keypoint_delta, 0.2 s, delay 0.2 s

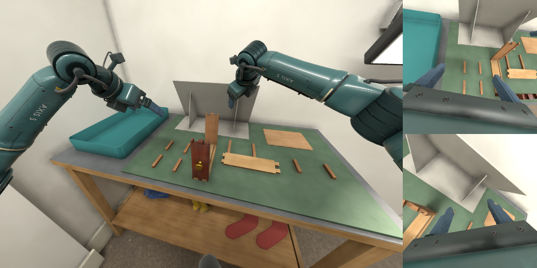R 159 180 554, 10 78 62, 79 -44 42, 78. L -185 171 424, 30 71 64, 91 0 -42, 110. Base. Camera 408, 0 53 85, 100 0 0

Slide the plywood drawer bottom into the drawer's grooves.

R517509507483486518512521476 L500500500 B500500500
